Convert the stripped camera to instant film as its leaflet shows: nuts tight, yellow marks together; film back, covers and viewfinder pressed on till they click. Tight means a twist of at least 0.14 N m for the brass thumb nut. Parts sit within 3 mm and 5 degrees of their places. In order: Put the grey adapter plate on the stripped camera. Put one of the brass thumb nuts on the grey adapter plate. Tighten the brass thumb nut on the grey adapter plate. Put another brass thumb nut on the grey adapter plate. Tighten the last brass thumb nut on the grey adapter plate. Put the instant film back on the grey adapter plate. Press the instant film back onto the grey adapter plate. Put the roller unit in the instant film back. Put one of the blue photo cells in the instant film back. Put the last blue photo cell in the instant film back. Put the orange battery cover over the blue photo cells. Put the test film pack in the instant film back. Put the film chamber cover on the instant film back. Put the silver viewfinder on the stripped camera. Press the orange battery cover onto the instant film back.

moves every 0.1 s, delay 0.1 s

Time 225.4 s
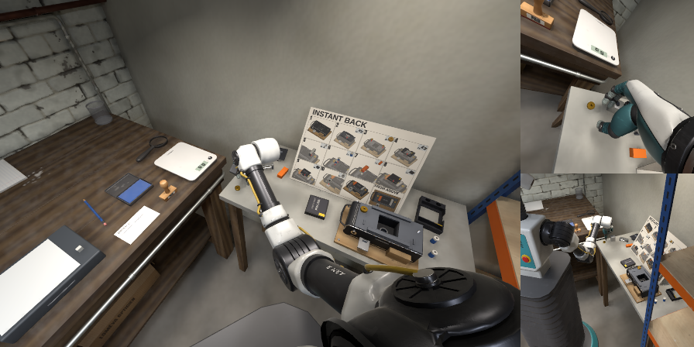C545 R489649394500600500435500576035t515522625i524571625m507571625r490540566l479539560e526616302 E474546

R485504504501484501500
R489503502500489501500
R494501501500493500500
R496500500500496500500
R497500499500498500500
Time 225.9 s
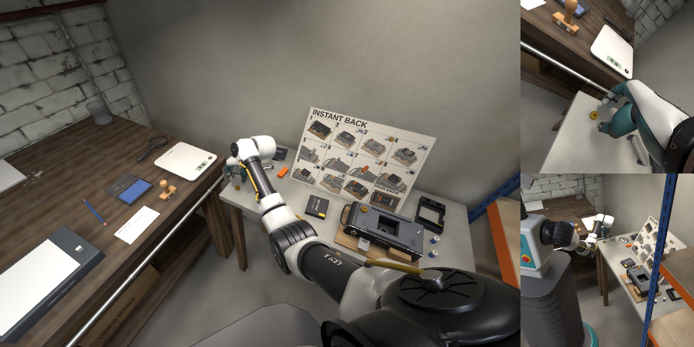C545 R483652397500600500418500558035t515522625i524571625m507571625r490540566l479539560e524611308 E474546

hold
hold
hold
R500508498
R500519498
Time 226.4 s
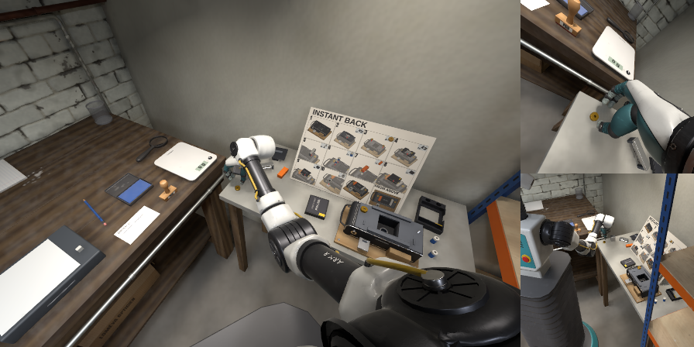C545 R482653397500600500417500556035t515522625i524571625m507571625r490540566l479539560e523611309 E474546

R499524498
R499521499
R499515499
R500508499
R500502499
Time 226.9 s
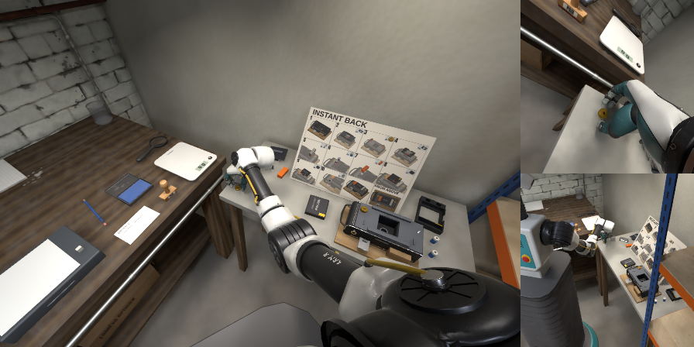C545 R482664397500600500417500556035t515522625i524571625m507571625r490540566l479539560e523611308 E474546

hold
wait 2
Rt500506500i500495500m500495500
hold
Rt500506500i500495500m500495500
Rt500505500i500495500m500495500
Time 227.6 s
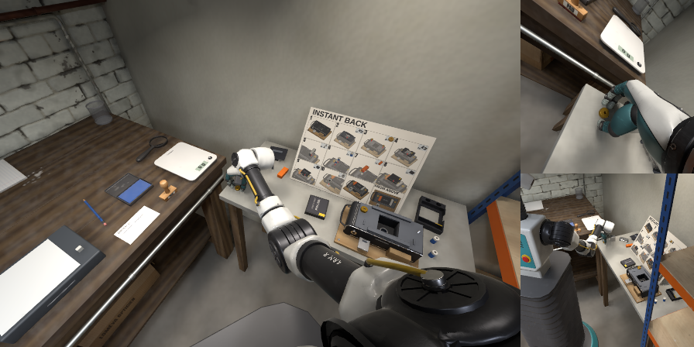C545 R482664397500600500417500556027t515526625i524568625m507568625r490540566l479539560e523611309 E474546

Rt500505500i500495500m500495500
Rt500505500i500495500m500495500
Rt500505500i500495500m500495500
Rt500502500i500499500m500499500
Rt501512496i499495498m499495498r500500499l500500499
